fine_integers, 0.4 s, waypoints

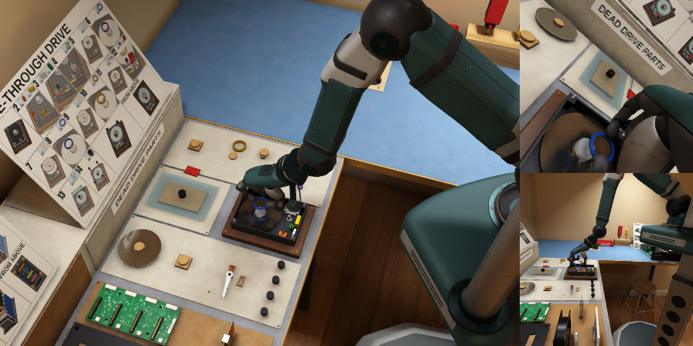R 399 364 48, 0 0 -100, 70 71 0, 16, tips 17 24 107, 17 67 108, 6 44 65. Base. Camera -340 606 1145, 59 -19 -79, -31 -95 0
39881,36369,4793,11902,29045,-21,1627,1717,2421,10667,1746,6670,10839,631,4426,6484,0,0,0

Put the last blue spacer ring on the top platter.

38920,36825,4154,11680,29228,-34,78,1696,2599,10522,1823,6199,10653,633,4436,6486,16,0,-2
